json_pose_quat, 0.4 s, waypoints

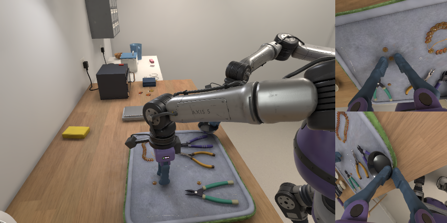R 444 277 62, 12 45 -88, -23 -85 -47, 3. L 444 589 39, 0 1 -100, 77 -64 0, 18. Camera 184 890 465, 55 -68 -48, -78 -63 -1
{"right": {"position": [0.444, 0.277, 0.062], "rotation": [0.240, -0.962, 0.127, -0.029], "gripper": 0.003}, "left": {"position": [0.444, 0.589, 0.039], "rotation": [0.003, -0.906, -0.423, -0.001], "gripper": 0.018}}

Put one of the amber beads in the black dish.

{"right": {"position": [0.443, 0.277, 0.061], "rotation": [0.238, -0.962, 0.126, -0.033], "gripper": 0.000}, "left": {"position": [0.444, 0.589, 0.025], "rotation": [0.002, -0.904, -0.427, -0.002]}}
